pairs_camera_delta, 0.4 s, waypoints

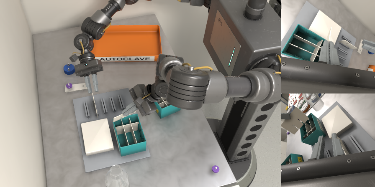R -202 -16 1333, 21 97 -14, -93 24 29, 19. L -56 73 1210, -68 51 52, -45 -86 26, 1. Camera 1174, 0 -62 -78

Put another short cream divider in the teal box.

R: position x=-4 y=+21 z=+28 rotation rx=-2.3 ry=-26.4 rz=+2.7 | L: position x=+11 y=+26 z=+6 rotation rx=-18.9 ry=+10.7 rz=+7.4 grip=-1
